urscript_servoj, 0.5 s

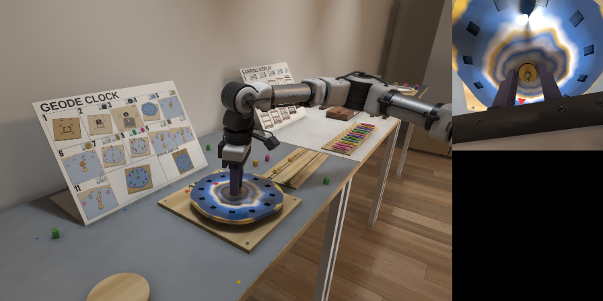R joints 11 96 -88 93 -84 92 46, 685 315 61, 1 0 -100, -59 81 -1, 33. Torso joints 599. Base. Camera 203 750 426, 71 -59 -38, -63 -77 1
servoj([0.1967, 1.6764, -1.5329, 1.6221, -1.4704, 1.6050, 0.8029])
rq_move(178)
set_torso([0.599])
set_base([0.000, 0.000, 0.0000])

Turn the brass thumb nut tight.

servoj([0.1981, 1.6571, -1.5143, 1.6248, -1.4888, 1.6208, -0.2765])
set_base([0.000, 0.000, 0.0002])
